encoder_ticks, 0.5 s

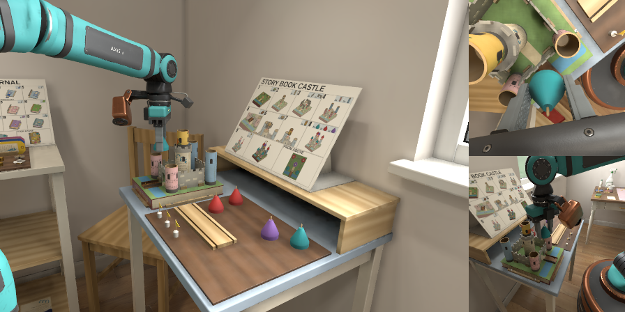R joints -50 -8 110 -1 79 -117, 391 383 165, 0 -2 -100, -23 -97 2, 43. Camera 335 -547 415, 28 91 -29, 96 -28 4
1482,1956,3296,2036,2949,718,43

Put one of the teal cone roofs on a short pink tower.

1412,2021,3265,2040,2915,787,40
